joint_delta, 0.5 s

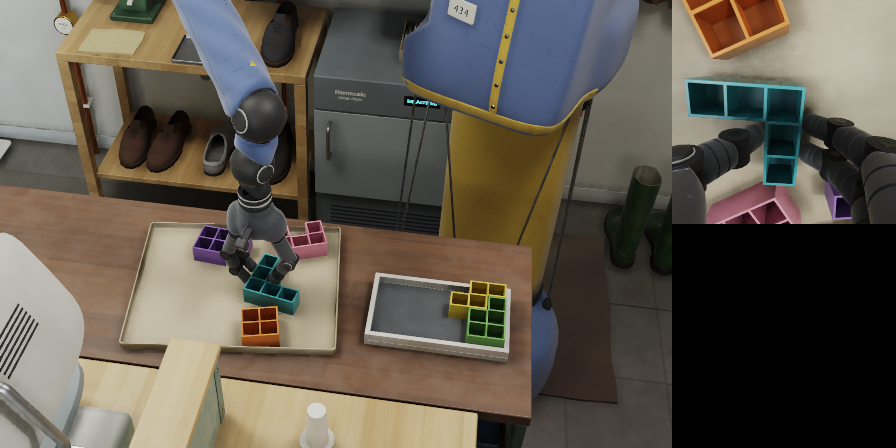R joints 113 28 -127 106 -61 13 -118, 751 -149 43, -1 0 -100, 22 -98 0, 33, tips 0 -30 177, 15 25 178, -15 25 178. Torso joints 698. Base. Camera 1671 592 1266, -62 -39 -68, -53 85 1

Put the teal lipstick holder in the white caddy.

R500500500500500500500480t500520493i500485495m500485495 B500500500
